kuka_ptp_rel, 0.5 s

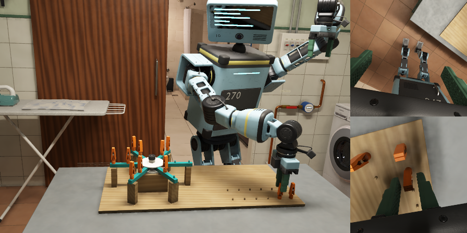R joints 85 20 -68 48 -113 90 -43, 624 -233 924, 0 0 -100, 93 -37 0, 27. L joints 143 28 -85 82 124 -116 63, 404 154 1373, 0 0 -100, 0 -100 0, 110. Torso joints 494. Base. Camera 1293 -1052 1445, -84 47 -27, 47 88 4

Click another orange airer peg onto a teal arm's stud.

R: PTP_REL {A1 0.35, A2 0.20, A3 0.07, A4 0.49, A5 0.15, A6 0.52, A7 0.22}
R: GRIP(0.0)
